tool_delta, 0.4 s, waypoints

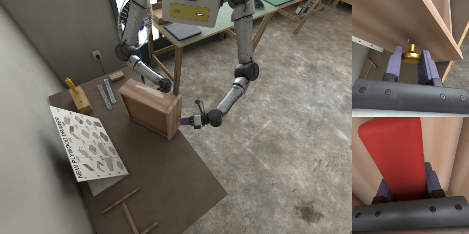R -105 786 541, -46 27 -85, 17 96 21, 42. L 80 774 458, -93 36 8, 35 76 54, 29. Base. Camera 1700, 4 85 53, 100 -5 0

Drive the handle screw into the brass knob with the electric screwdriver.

R500499500500500500490 L499498502500498500471 B500500500
